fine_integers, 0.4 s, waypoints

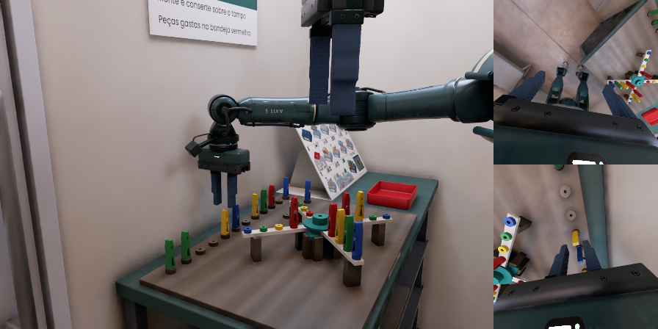R 558 -414 103, 0 0 -100, 86 -51 0, 28. L 416 34 362, 0 0 -100, 0 -100 0, 110. Base. Camera 492 433 387, 2 -97 -23, -100 -1 -1
55771,-41399,10289,27241,15623,26,2804,41552,3393,36212,31408,28,31,11000,0,0,0

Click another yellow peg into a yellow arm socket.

55780,-41432,5838,27310,15497,30,2804,41564,3404,36194,31407,28,26,11000,-3,-4,0
